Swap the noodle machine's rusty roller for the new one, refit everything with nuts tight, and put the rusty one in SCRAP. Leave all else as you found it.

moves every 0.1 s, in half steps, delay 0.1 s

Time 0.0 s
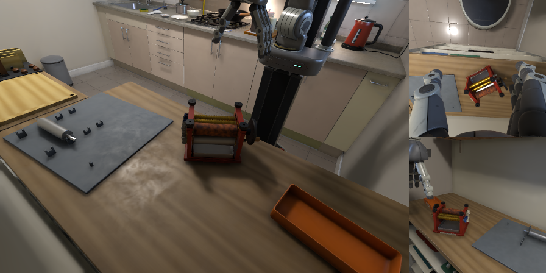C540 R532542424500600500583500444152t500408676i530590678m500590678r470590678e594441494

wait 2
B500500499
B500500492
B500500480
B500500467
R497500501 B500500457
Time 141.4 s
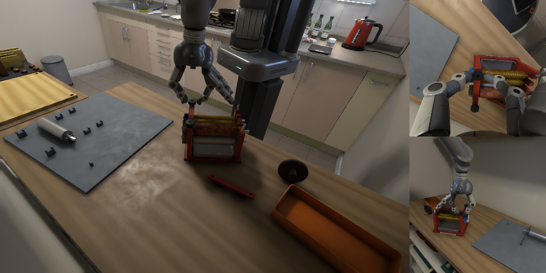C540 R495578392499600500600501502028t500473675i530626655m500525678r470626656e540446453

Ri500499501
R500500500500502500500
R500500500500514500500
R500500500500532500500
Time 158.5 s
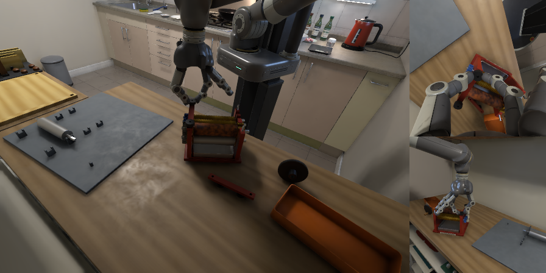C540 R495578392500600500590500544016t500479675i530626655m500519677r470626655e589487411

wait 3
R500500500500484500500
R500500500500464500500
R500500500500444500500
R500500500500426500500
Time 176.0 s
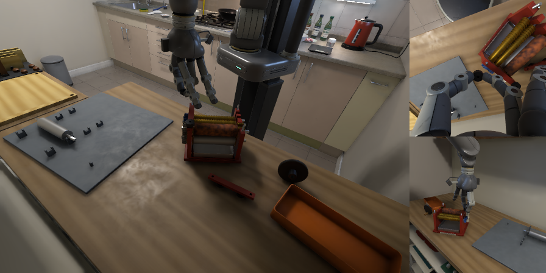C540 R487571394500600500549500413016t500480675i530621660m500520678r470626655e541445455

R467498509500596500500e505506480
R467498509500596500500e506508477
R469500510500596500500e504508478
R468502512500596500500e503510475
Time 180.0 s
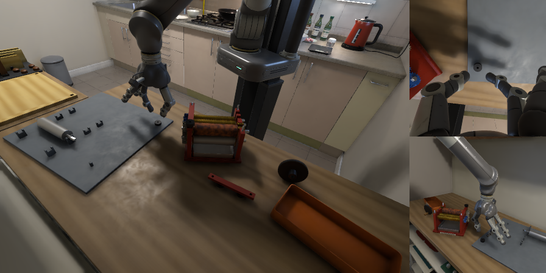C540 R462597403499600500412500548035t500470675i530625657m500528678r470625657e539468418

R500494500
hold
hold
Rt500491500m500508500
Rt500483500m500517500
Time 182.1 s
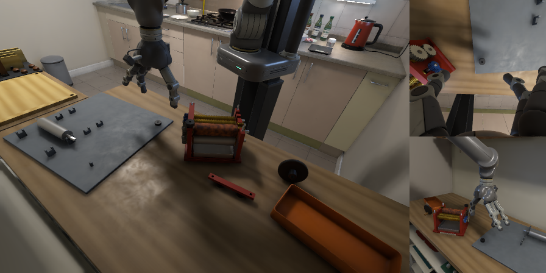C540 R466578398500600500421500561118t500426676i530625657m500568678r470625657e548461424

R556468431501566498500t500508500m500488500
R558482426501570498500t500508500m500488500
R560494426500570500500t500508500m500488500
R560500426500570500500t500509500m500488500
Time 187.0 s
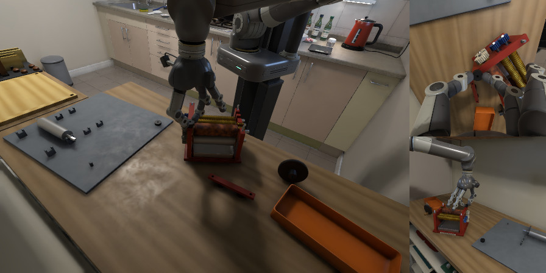C540 R495578362500600500568500574017t500478674i530607670m500519677r470609669e583495404

Ri500516489r500515489
Rr500515489
Ri500513489r500512490
hold
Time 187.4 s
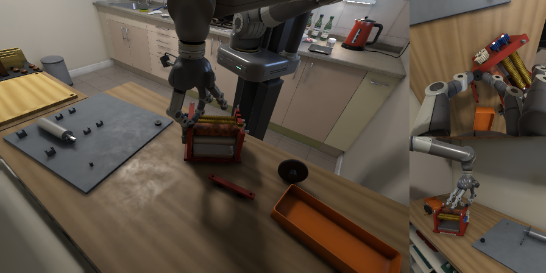C540 R495578362500600500568500574017t500478674i530619662m500519677r470619662e583495404

hold
hold
hold
hold
hold
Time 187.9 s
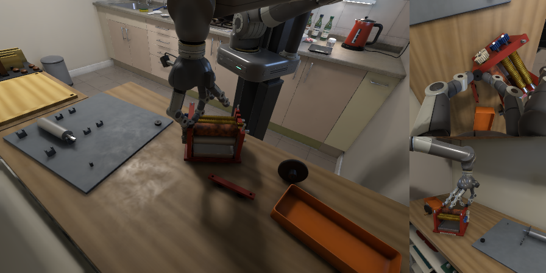C540 R495578362500600500568500574017t500478674i530626655m500519677r470626656e583495404

R500500500500486500500
R500500500500468500500
R498500499500444500500
R498500499500424500500
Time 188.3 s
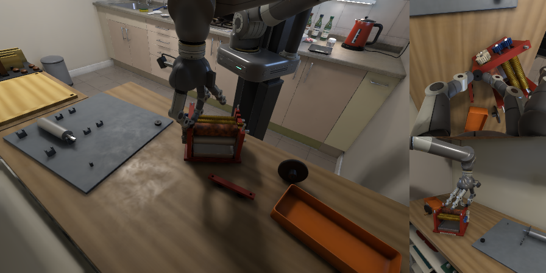C540 R495578362500600500553500585017t500479674i530626655m500519677r470626656e582493405

R500498500500412500500
R500498500500404500500
R500498500500402500500
R500498500500402500500
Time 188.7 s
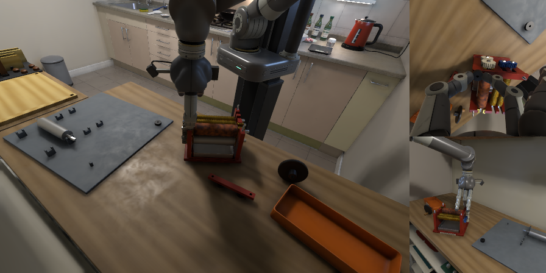C540 R494578362500600500486500599017t500479674i530626655m500519677r470626656e577482410

R500498500500402500500e467458524
R500498500500402500500
R500500500500402500500
R500498500500402500500
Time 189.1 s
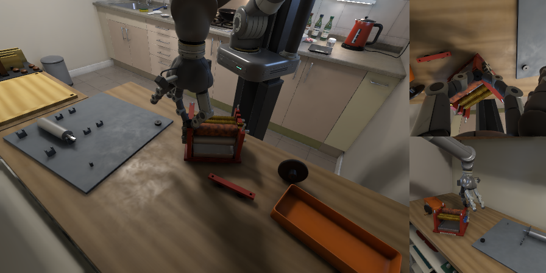C540 R494578362500600500421500562017t500479674i530626655m500519677r470626656e569471416

R500498500500402500500
R500500500500402500500e465476524
R500498500500402500500
R500498500500402500500
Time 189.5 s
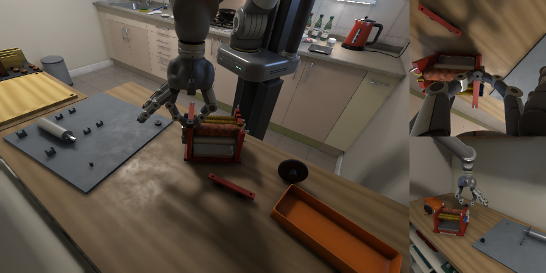C540 R494578362500600500401500489017t500479674i530626655m500519677r470626656e560464421

R500500500500402500500
R502498501500402500500e470484517
R502498501500402500500
R502500501500402500500
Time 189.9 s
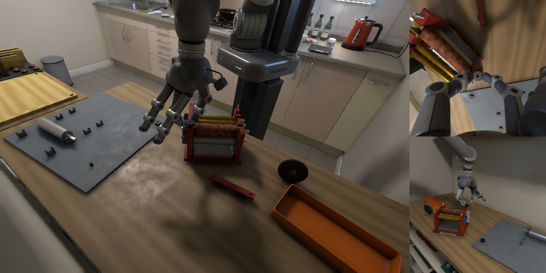C540 R494578362500600500436500423017t500479674i530626655m500519677r470626656e552460426

R500498500500402500500
R500498500501402498500e474492512
R500500500501402498500
R501500503500402500500
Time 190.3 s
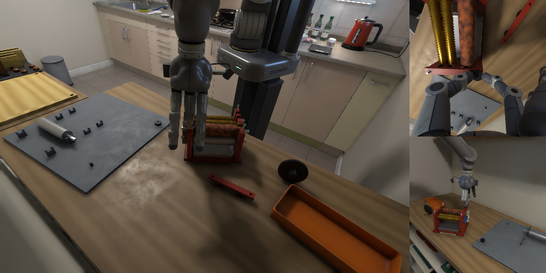C540 R494578362500600500508500400017t500478674i530626655m500519677r470626656e545457429

R501498503498402499500
R499498502500402500500
R499500502500402500500e480496511
R499500502500402500500
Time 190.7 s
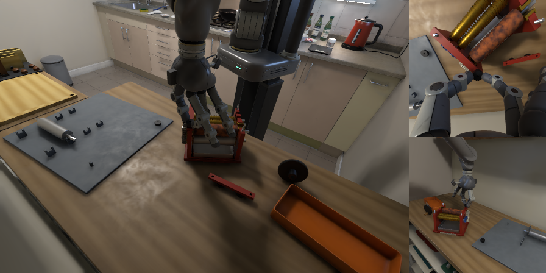C540 R494578362500600500575500434017t500479674i530626655m500519677r470626656e539456433

R499498502500408500500
R499498502500420500500
R500500500500438500500
R500500500500458500500
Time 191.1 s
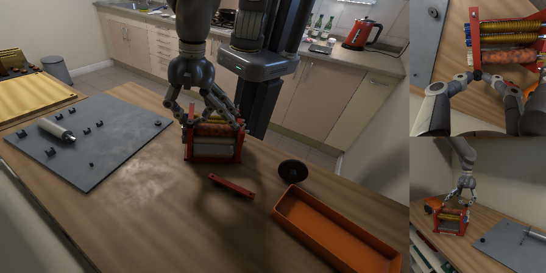C540 R495578362500600500600500495017t500479674i530626655m500519677r470626656e534455435

R499498502501480498500
hold
R500500500500500500500
hold
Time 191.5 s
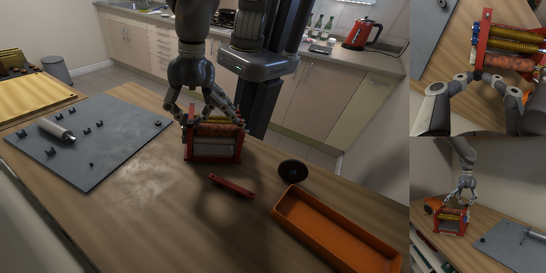C540 R495578362500600501600500509017t500479674i530626655m500519677r470626656e533455436

Rt500519492m500468485
Rt500507498m500488496
Rt500499500m500501500
Rt500498500m500502500
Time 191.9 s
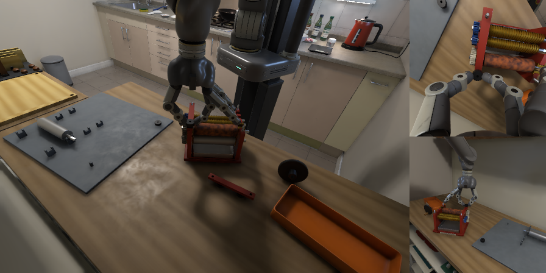C540 R495578362500600500600500509019t500478675i530626655m500520678r470626656e533455436

Rt500497500m500502500
Rt500496500m500503500
Rt500494500i500499501m500506499r500499501
Rm500506500
Rt500497501m500504500
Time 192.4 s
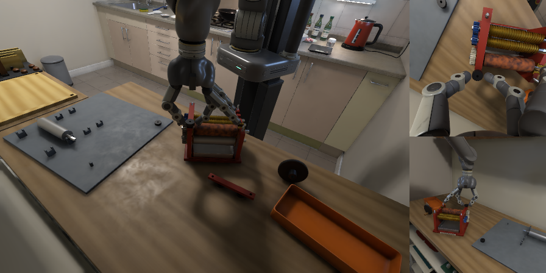C540 R495578362500600500600500509030t500472675i530626656m500525678r470626656e533455436

Ri500499501
R499500502500502500500
R499500502500516500500
R500498500498532499500e513500495
R500498500500554500500
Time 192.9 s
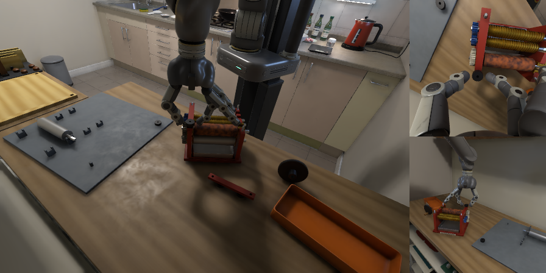C540 R494578362500600500600500503034t500470676i530625657m500528678r470625656e533455436

R500498500500574500500
R500500500500588500500
R500500500500596500500
R500500500500598500500
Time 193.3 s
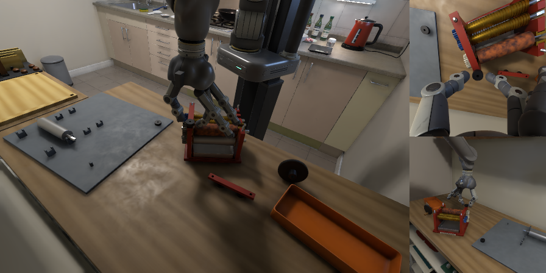C540 R494578362500600500588500452034t500470676i530625657m500528678r470625656e537455434

R500500500500598500500e528506487
R500500500500598500500
R502500501500596500500
R499500502500596500500
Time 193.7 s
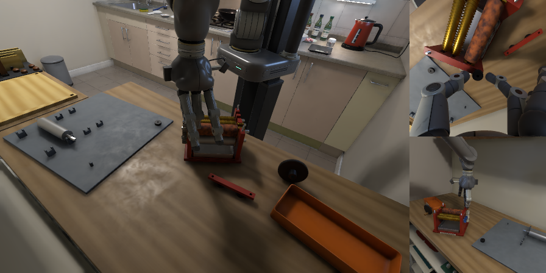C540 R494578362500600500529500404034t500470676i530625657m500528678r470625656e543457431

R499500502500598500500e530510483
R500500500500598500500
R503500499500596500500
R500500500500598500500
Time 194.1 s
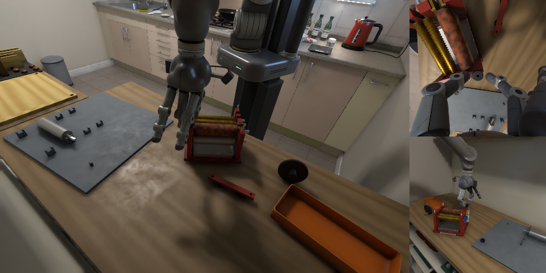C540 R494578362500600500455500411034t500470676i530625657m500528678r470625656e549458428

R500500500500598500500e536516479
R500500500500598500500
R500500500500596500500
R499500502500596500500
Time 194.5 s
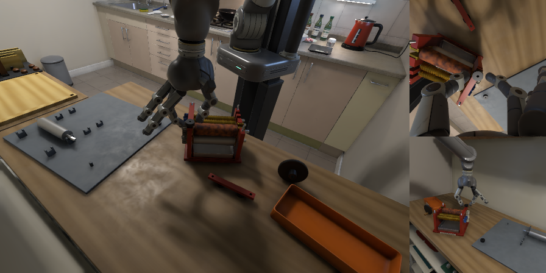C540 R495578362500600500406500467034t500470676i530625657m500528678r470625656e556462424

R500500500500598500500e540528475
R501500498500598500500
R501500498500596500500
R499500502500598500500
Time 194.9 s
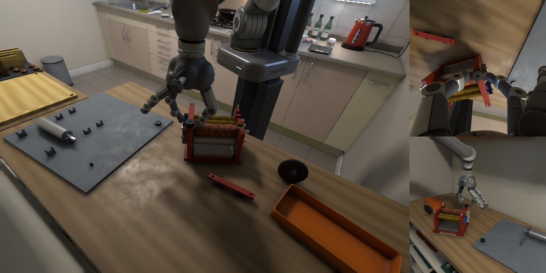C540 R494578362500600500409500541034t500470676i530625657m500528678r470625656e565467419

R499500502500598500500e542542471
R500502500500596500500
R500502500500596500500
R499500502500598500500
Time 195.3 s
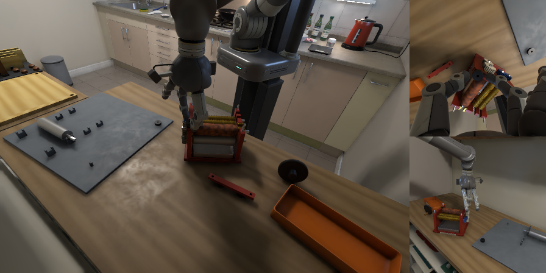C540 R494578362500600500463500593034t500470676i530625657m500528678r470625656e573476413

R499500502501598498500
R500500500501596498500
R500500500500596500500e528562473
R500502500502590501500
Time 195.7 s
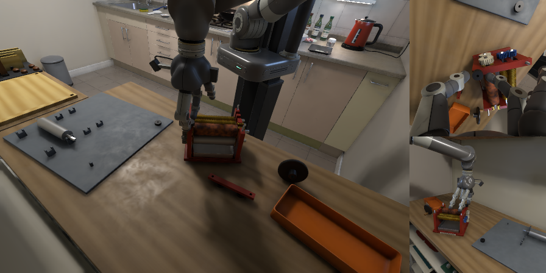C540 R494578362500600500538500593034t500470676i530625657m500528678r470625656e580487407

R500502500502580501500
R498502499500560500500
R499502502498540499500
R499500502498520499500
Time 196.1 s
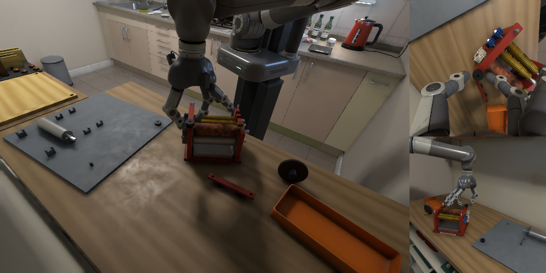C540 R494578362500600500584500554034t500470676i530625657m500528678r470625656e584499402

R499500502500506500500
hold
hold
Rt500504500m500496500
Rt500512500m500489500
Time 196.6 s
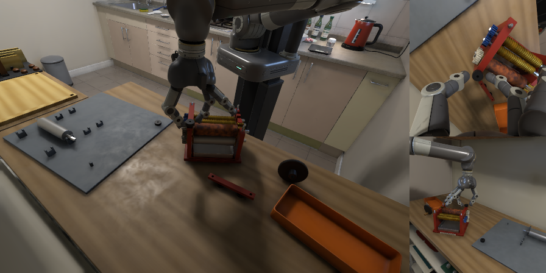C540 R494578362500600500589500546034t500470676i530625657m500528678r470625656e585501402

Rt500505500m500496500
Rt500508498i500497503m500489497r500497503
Rt500516493i500495505m500475489r500493506
Rt500526488i500493506m500461480r500493506
